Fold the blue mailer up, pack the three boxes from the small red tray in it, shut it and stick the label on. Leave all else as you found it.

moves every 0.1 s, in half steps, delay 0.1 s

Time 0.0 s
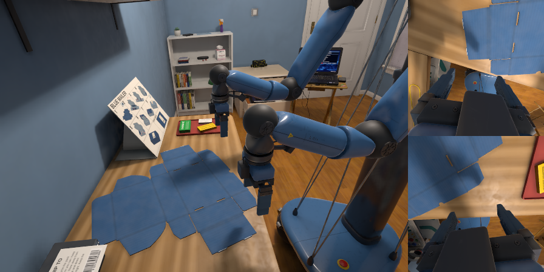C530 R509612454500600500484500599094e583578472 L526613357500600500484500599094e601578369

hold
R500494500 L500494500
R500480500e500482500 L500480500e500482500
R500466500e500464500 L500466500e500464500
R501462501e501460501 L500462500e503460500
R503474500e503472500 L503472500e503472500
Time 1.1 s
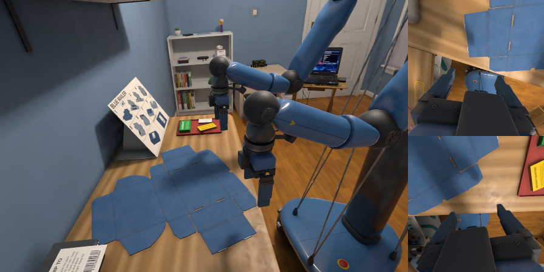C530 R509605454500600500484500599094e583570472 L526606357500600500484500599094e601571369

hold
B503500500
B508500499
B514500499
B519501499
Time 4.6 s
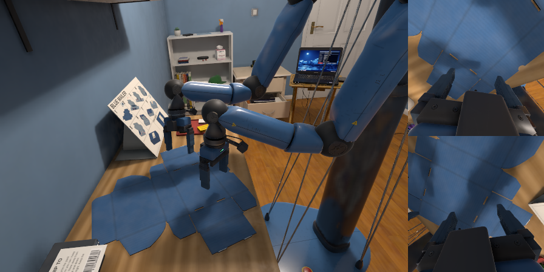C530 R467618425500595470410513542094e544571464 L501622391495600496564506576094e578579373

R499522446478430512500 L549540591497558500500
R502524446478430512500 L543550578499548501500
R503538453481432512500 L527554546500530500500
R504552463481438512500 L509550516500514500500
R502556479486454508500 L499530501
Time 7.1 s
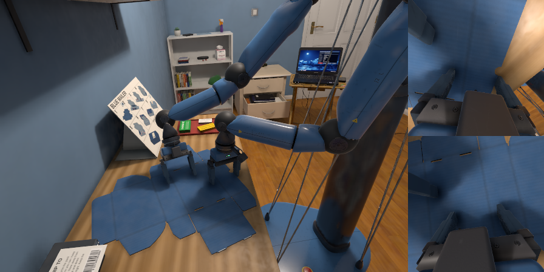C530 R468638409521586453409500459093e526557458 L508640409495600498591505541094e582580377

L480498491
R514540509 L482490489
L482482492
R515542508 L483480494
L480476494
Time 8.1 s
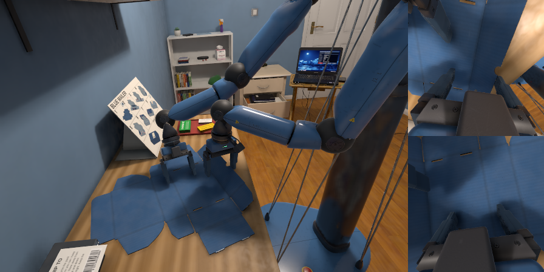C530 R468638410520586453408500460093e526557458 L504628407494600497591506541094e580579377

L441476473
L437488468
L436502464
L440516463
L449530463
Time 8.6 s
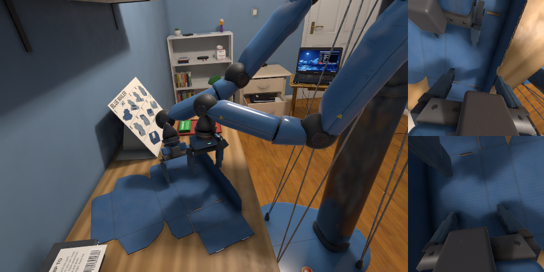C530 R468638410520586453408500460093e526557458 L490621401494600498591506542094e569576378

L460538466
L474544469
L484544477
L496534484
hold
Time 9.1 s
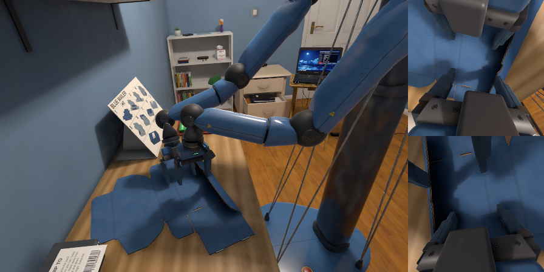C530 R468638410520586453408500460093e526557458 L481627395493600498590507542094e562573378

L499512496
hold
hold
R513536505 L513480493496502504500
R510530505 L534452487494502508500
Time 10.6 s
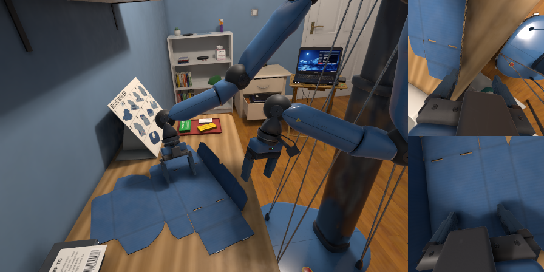C530 R468638410520586454408500460093e527558458 L534621384478597490589524540081e617580362

L490586463511500476500
L466568469506500483500
L451540471
L441518475502500496503
L437502488
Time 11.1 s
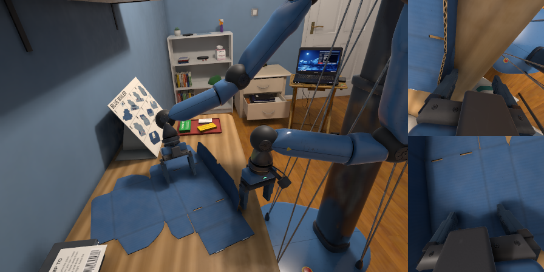C530 R468638410520586454408500460093e527558458 L529638375493600497591507540081e613581367

L436500505499500499505
L437498526499500499500
L443496542500500497497
L457494548502500496500
L470494550502500496485
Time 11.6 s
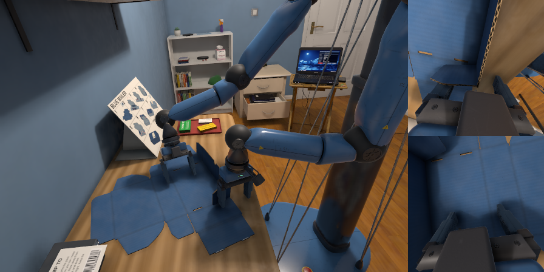C530 R468638410520586454408500460093e527558458 L513637381495600497591505540086e596582369

L478494550
L481496547501500499460
L477498543503500500460
L476500539501500499460
L482500525500500500500
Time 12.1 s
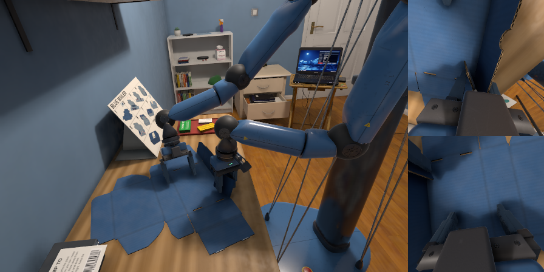C530 R468638410520586454408500460093e527558458 L508636393497600498591504541035e587581372

hold
hold
L497502500501500499508
L496502504
L491502511
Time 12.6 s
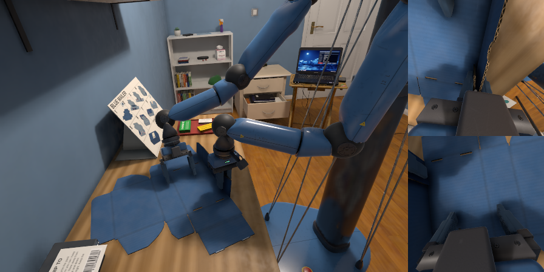C530 R468638410520586454408500460093e527558458 L507636395497600499591503541017e584580373

L485502531
L480502549
L480504552
L482504545500500500475
L488502525
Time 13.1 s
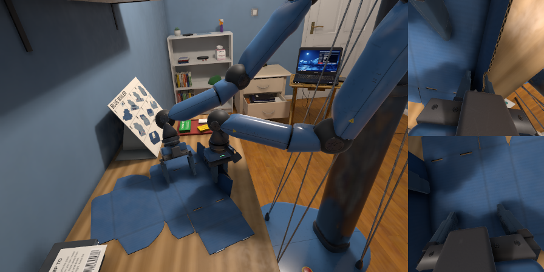C530 R468638410520586454408500460093e527558458 L503636405497600498591504541025e579579377

L494502508
hold
hold
hold
hold
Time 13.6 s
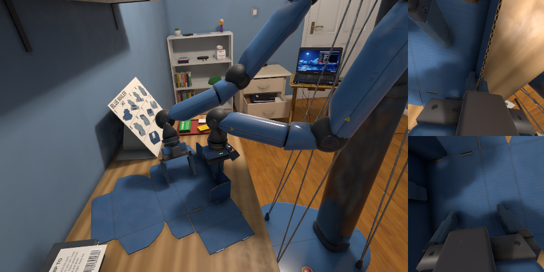C530 R468638410520586454409500460093e527558458 L502636408496600498591504540007e577579378

hold
hold
hold
R498492518501498499500
R493464534500502494491
R490442539496520479500
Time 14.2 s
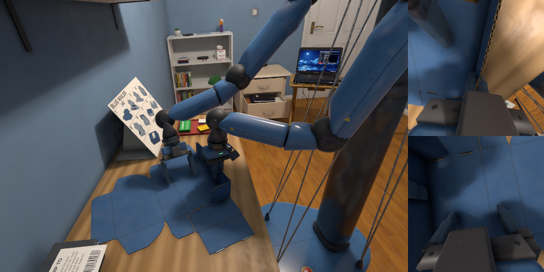C530 R468637411521586454409501459094e527559459 L502636408496600499591504540007e578579378

R494440541491540462484
R498452545490548452500
R503470547490550449480
R504480545490550449500
R504484543489550450495
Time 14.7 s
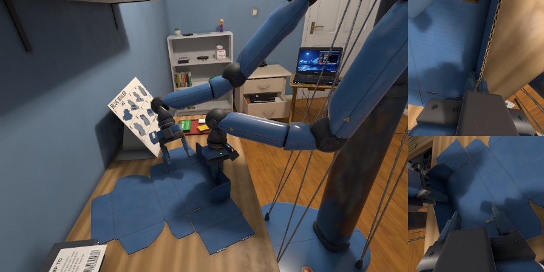C530 R467624423530574440406532492072e525558468 L502636408496600499591504540007e578579378

R503484541489550450500
R503484541490550449494
R500482541490550449500
R497482541489550450500
R496484542489550450500
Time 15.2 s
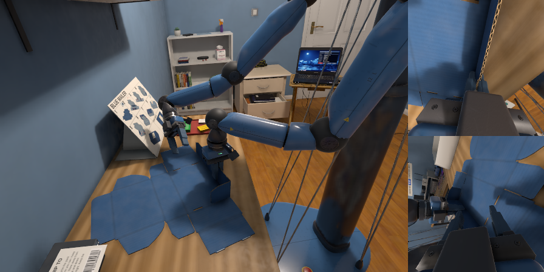C530 R467619436525550417442576529061e527560480 L502636408497600499591504540007e578579378

R494484544489550450500 L506498497501500501500
R496486545490550452500 L529474484505508511500
R496486545490548452500 L555446471513516523500
R498484548490546454500 L576428459520528528500
R498484554492544456500 L588418451523540530500
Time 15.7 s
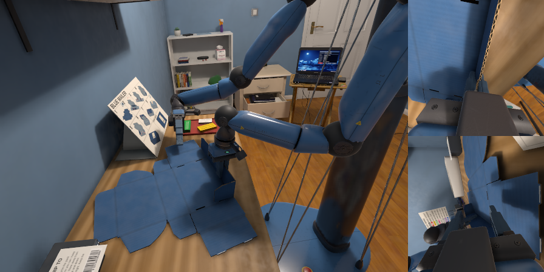C530 R465616447505536407494593536061e536566486 L508630405488599504593510535007e589581373

R498486548493536463500 L588418445524546529500
R497490541494526476500 L581424443528548524500
R496496525496516487500 L568440441524546516500
R500500508 L556456440517546509500
L537476449508538503500
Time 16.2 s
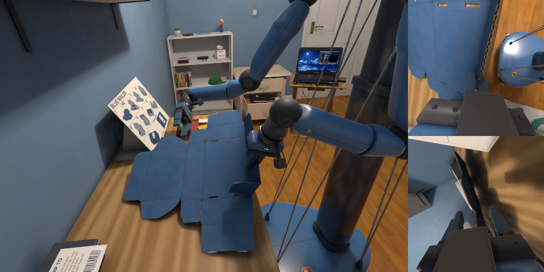C530 R465612458487532406531591527061e545571489 L530610390473590535596529499007e622579368

L520492462503528500500
L509498478500516500500
hold
hold
L500500500
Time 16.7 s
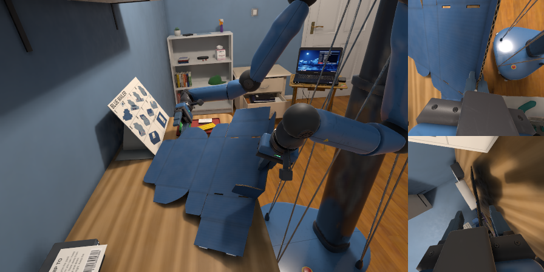C530 R465612459487532406531591527061e545571489 L536606381481588544593531478007e621579374

R499500499500500500489
R494508481500498500500
R489518456500498503475
R488524440500498503500
R489524436499498501464
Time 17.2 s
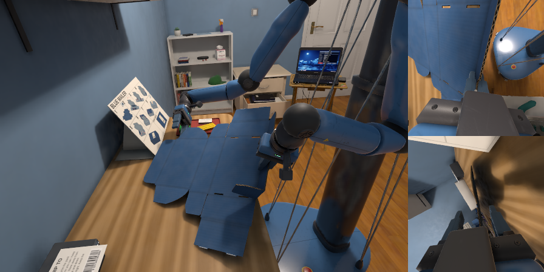C530 R463615452488532406529592527053e543570487 L536607381481588544593531478007e621579374

R491520440
R493518446
R495510466
R499502487
hold
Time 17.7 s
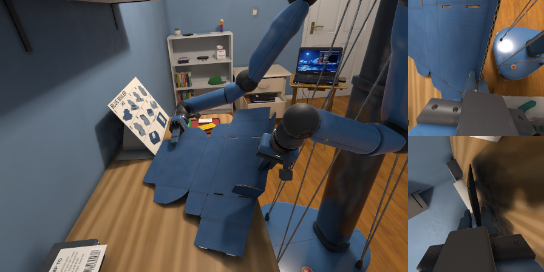C530 R461619439489531406529592527024e540570483 L536607381481588544593531478007e621579374

R501500501500500500476
hold
hold
hold
hold
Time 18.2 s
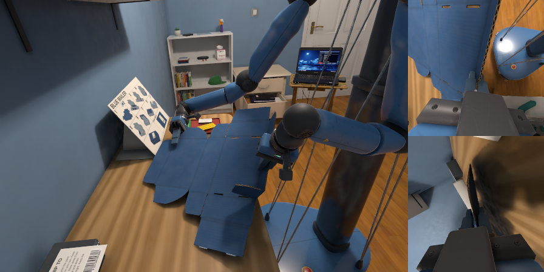C530 R461619439488531406529592527007e541570483 L536607381481588544593531479007e621579374

hold
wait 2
R486490494503496509500 L494504503499498499500
R472480485502490517500 L488508508496498498500
R460472477502486526500 L483512511493496498500
R456466470503482533500 L478516512492494497500
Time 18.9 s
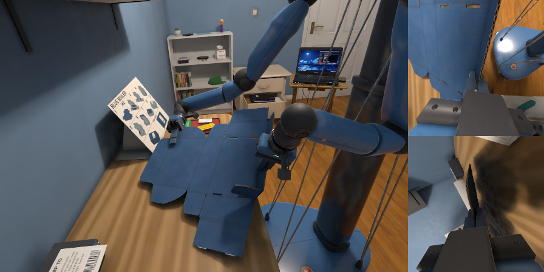C530 R458617438490531405522593528007e537567483 L535608382481589542593530479007e621580373

R453456464504478540500 L474520516492492497500
R455448460504476545500 L471524519490492495500
R463446461504476548500 L468524519490492495500
R472448461501476548500 L467524520489490497500
R484452463500478547500 L467524520489490497500
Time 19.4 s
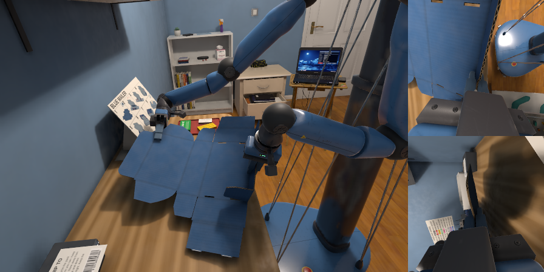C530 R446605428498531405479593531007e520554479 L528614386483593532596523482007e615581369

R493454466500478547500 L465522521492490497500
R501460469498478548500 L465522521492488497500
R509462472497480547500 L465522521492488497500
R518468478496482545500 L464522520492488497500
R523472481494482544500 L464522520492488497500
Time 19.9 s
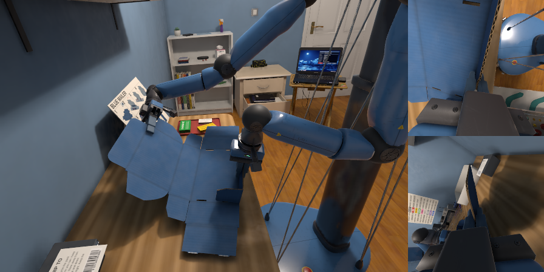C530 R443591419504531405431570520007e519553475 L519622392487597519598515490007e602582368

R527476485494482544500 L465522521492488497500
R531480490491482544500 L467522520492488497500
R535488497491484544500 L468524519492488497500
R537494501490484542500 L468524519493488496500
R535498505490486536500 L471522519493488496500
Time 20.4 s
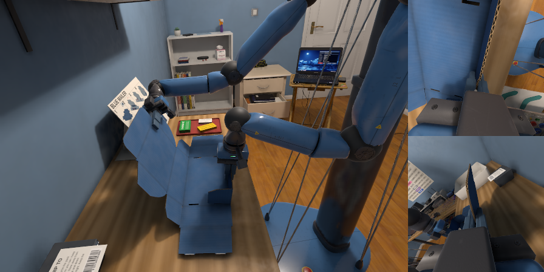C530 R450586417507528404408539505007e525559474 L511628397489599509599511499007e593582371

R532500508490488534500 L474518516494490497500
R528506509492490529500 L478516515497492497500
R525506509492492524500 L481514512497492497500
R521506508492492521500 L483512511497492497500
R518506508494494517500 L487510509499494499500
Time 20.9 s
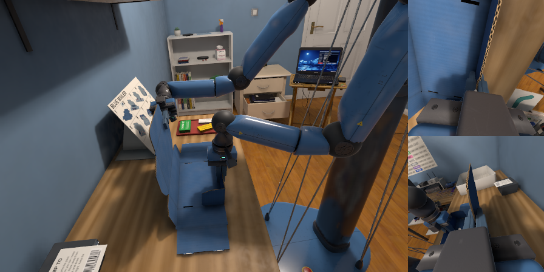C530 R457586419509524403401508493007e532564476 L504634401493600502600507507007e584580374

R514506506495496513500 L490508507499496499500
R510504505495496510500 L491504505
L497504503501498499500
hold
R500500500 L500504500
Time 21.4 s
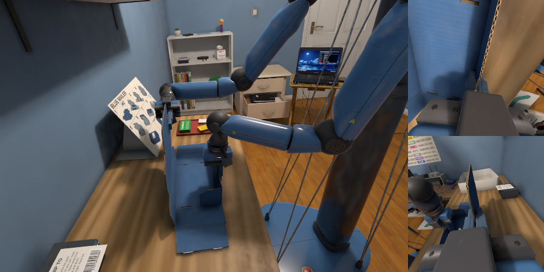C530 R460587421510522403401496489007e534566476 L501636403495600501599505510007e580579376

hold
L500500500500500500500
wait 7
L500500500500500500519
hold
hold
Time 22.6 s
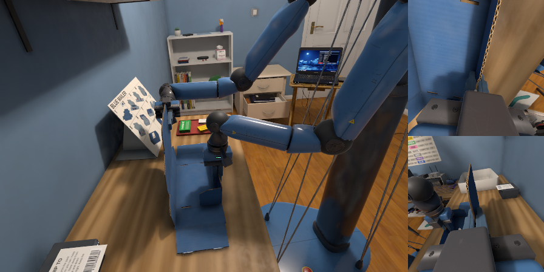C530 R460588421510522403401496489007e534566476 L501636403495600501599505510007e580579376

hold
hold
L503472500
L507430502501498501500
L500402486503498503500
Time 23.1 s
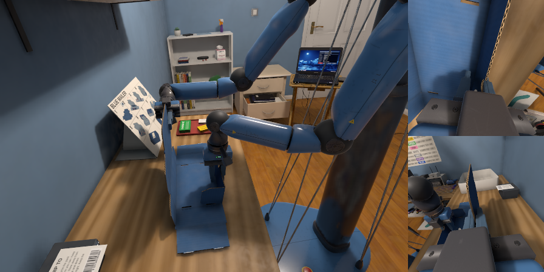C530 R460588421510521403401496489007e534566476 L501633403495600501599505510026e580579376

L487394460504500504494
L464418427505500506500
L444460393507502504484
L436488373508502503500
L438498366508500503488
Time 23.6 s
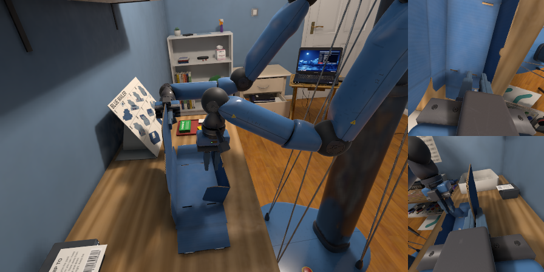C530 R460587421510521403401497489007e534566476 L493612384490599506599509511010e573578371

L442502365507500502500
L444502366506502500500
L437514392506502497500
L423530429507500496500
L417540458506500495500
